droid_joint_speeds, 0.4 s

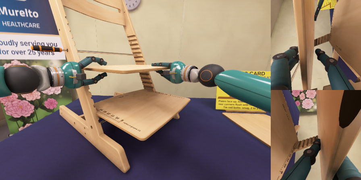R joints 43 39 -18 83 52 -15 -4, 716 -223 306, 92 40 0, 1 0 100, 4, tips 0 7 150, 12 28 158, -12 29 158. L joints 62 42 -52 77 -17 10 83, 676 31 304, 63 -78 0, 1 1 -100, 28, tips 0 7 152, 12 -38 147, -12 -38 147. Torso joints 483. Base. Head -11 14. Camera 201 -18 349, 95 -18 -25, -19 -98 0

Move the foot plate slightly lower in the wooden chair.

[0.00, 0.00, 0.00, 0.00, 0.00, 0.00, 0.00, 1.00, 0.000, 0.011, -0.016, 0.000, -0.030, -0.009, 0.000, -0.023, -0.007, 0.00, 0.00, 0.00, 0.00, 0.00, 0.00, 0.00, 0.78, 0.000, 0.000, 0.000, 0.000, 0.000, 0.000, 0.000, 0.000, 0.000, 0.001, 0.000, 0.000, 0.000, 0.00, 0.00]
